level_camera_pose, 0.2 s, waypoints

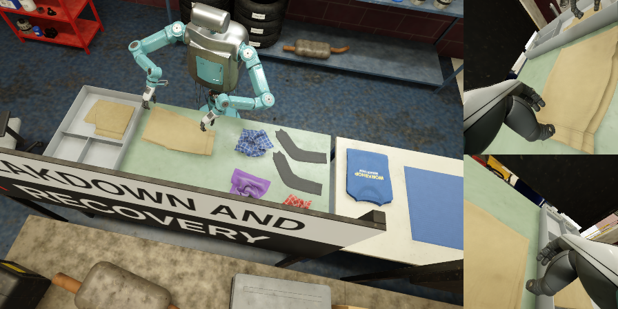R -452 1442 1105, 0 100 -1, -56 0 -83, 43, tips 15 18 125, 21 76 126, 4 76 125. L -79 1447 953, -1 100 0, 81 0 59, 40, tips 15 -19 124, 21 -74 125, 4 -74 125. Base. Camera 1585, 4 89 46, 100 -5 0
R387860526500600499444500417043t500500500i500500500m500500500 L480862488499600500581500559040t500500500i500500500m500500500 B500500500

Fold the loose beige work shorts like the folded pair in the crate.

R387860526500600500444500417044t500499500 L480862488499600500581501559040t500500501 B503561431
